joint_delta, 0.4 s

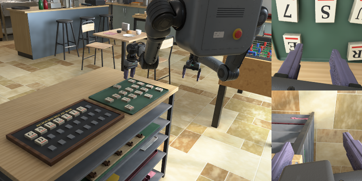R joints 11 1 -1 89 10 -96 32, 509 -265 59, 7 0 -100, -67 -74 -5, 94. L joints 33 -8 -13 57 52 -84 -11, 609 176 69, 11 6 -99, -43 90 1, 50. Torso joints 559. Base. Camera -928 718 688, 85 -33 -41, -34 -94 5

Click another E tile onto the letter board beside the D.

R499499500500500500500500 L600435576305434621636500 B500500500
